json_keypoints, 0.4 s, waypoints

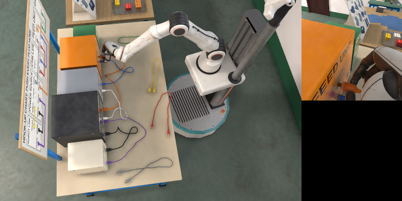R 720 -317 106, 47 -9 -88, -19 -98 0, 4, tips 25 48 154, 26 84 157, 9 64 89, -15 61 79, -31 60 72. Base. Camera 763 695 1683, -15 -35 -93, -94 33 3
{"arm": {"points": [664.4, -305.6, 211.8, 722.7, -304.8, 106.3, 718.1, -328.7, 106.3], "thumb": [25.0, 48.4, 153.9], "index": [26.0, 83.5, 156.6], "middle": [9.3, 64.5, 88.8], "ring": [-14.6, 61.3, 79.3], "little": [-31.1, 59.7, 72.1]}, "base": [0.0, 0.0, 0.000]}

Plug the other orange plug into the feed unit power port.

{"arm": {"points": [675.7, -304.4, 212.8, 733.8, -305.6, 107.4, 730.1, -325.2, 107.4], "thumb": [26.3, 66.0, 146.0], "index": [29.4, 64.4, 145.6], "middle": [9.3, 64.5, 88.7], "ring": [-14.6, 61.1, 79.3], "little": [-30.3, 59.3, 72.5]}, "base": [-0.1, 0.0, 0.000]}
